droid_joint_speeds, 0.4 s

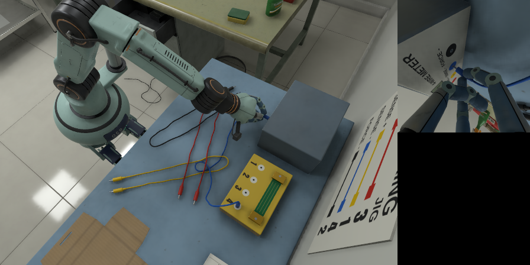R joints -14 16 98 61 26 156, 599 254 49, 47 55 -69, -88 34 -33, 16, tips 0 28 100, 10 2 145, -9 2 146. Torso joints 55. Base. Camera 723 -209 744, -33 37 -87, 81 58 -6

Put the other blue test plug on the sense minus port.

[0.01, 0.03, -0.06, -0.04, 0.02, 0.05, 0.99, 0.000, 0.000, 0.000, 0.000, 0.000, 0.000, 0.000, 0.000, 0.000, 0.000, 0.000, 0.000, 0.000]
